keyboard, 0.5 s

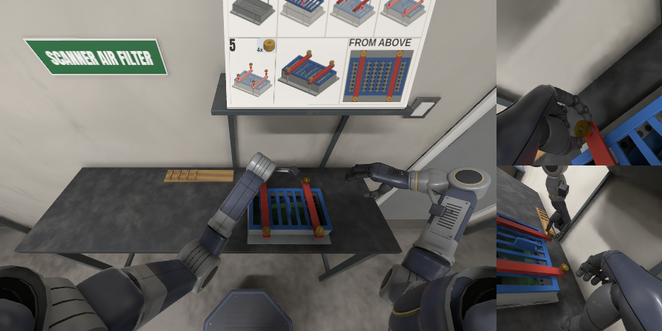R 376 504 341, -31 93 21, -76 -38 53, 65, tips 15 7 124, 21 86 126, 4 87 125, -12 87 122, -28 89 109. L 61 583 434, 0 100 0, -9 0 -100, 4, tips -1 -32 124, 31 -59 125, 7 -44 69, -10 -41 62, -22 -40 56. Base. Head 0 49. Camera 685, 0 75 66, 100 0 0

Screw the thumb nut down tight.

R> x1 L> z13 thumb 19 7 0 index -18 -7 0
